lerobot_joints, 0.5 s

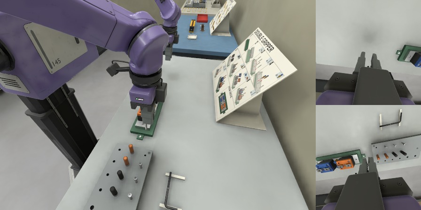R joints 143 23 34 106 -25 -69 63, 478 -148 166, 0 -1 -100, 4 -100 1, 8. L joints 160 26 -5 119 -21 -50 25, 428 341 123, 0 0 -100, 0 -100 0, 21. Torso joints 772. Base. Camera 580 -408 471, -20 71 -68, 96 27 0
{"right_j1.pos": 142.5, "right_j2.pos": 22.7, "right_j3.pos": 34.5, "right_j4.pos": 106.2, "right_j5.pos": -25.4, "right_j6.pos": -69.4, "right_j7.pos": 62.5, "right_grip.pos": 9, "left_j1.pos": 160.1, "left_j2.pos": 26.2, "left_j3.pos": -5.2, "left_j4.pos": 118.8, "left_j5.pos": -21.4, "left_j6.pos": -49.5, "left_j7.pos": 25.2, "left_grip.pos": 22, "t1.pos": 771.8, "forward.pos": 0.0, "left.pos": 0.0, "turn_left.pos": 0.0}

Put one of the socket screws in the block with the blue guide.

{"right_j1.pos": 138.0, "right_j2.pos": 3.9, "right_j3.pos": 45.0, "right_j4.pos": 96.7, "right_j5.pos": -17.8, "right_j6.pos": -69.0, "right_j7.pos": 73.0, "right_grip.pos": 0, "left_j1.pos": 160.1, "left_j2.pos": 26.2, "left_j3.pos": -5.2, "left_j4.pos": 118.8, "left_j5.pos": -21.4, "left_j6.pos": -49.5, "left_j7.pos": 25.2, "left_grip.pos": 22, "t1.pos": 772.2, "forward.pos": 0.0, "left.pos": 0.0, "turn_left.pos": 0.0}
